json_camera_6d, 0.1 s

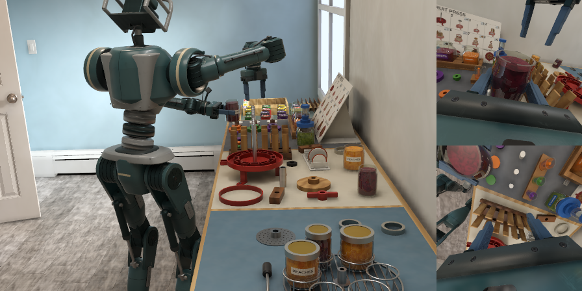R 163 -216 2315, 8 97 24, 87 -18 46, 72. L 74 -159 2416, 96 11 -24, -26 28 -92, 65. Base. Camera 699, -5 -96 -28
{"right": {"position": [0.163, -0.216, 2.315], "rotation": [-0.493, -0.173, 0.853, 0.867, -0.184, 0.464], "gripper": 0.072}, "left": {"position": [0.074, -0.159, 2.416], "rotation": [0.036, -0.952, -0.305, -0.263, 0.285, -0.922], "gripper": 0.065}, "base": [0.000, 0.000, 0.000]}

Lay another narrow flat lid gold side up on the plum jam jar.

{"right": {"position": [0.211, -0.202, 2.278], "rotation": [-0.429, -0.152, 0.891, 0.899, -0.163, 0.405], "gripper": 0.072}, "left": {"position": [0.074, -0.160, 2.416], "rotation": [0.035, -0.952, -0.306, -0.262, 0.287, -0.922], "gripper": 0.055}, "base": [0.000, 0.000, 0.000]}
